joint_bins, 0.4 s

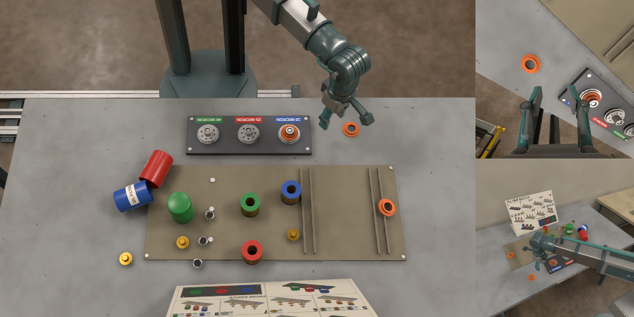R joints -38 87 92 80 0 -87 -2, 547 391 76, 0 -1 -100, 64 -77 1, 46. Torso joints 698. Base. Camera 1167 167 1167, -42 -2 -91, 0 100 -2

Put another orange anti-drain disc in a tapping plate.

116 121 138 139 128 135 140 121 128 128 128 128
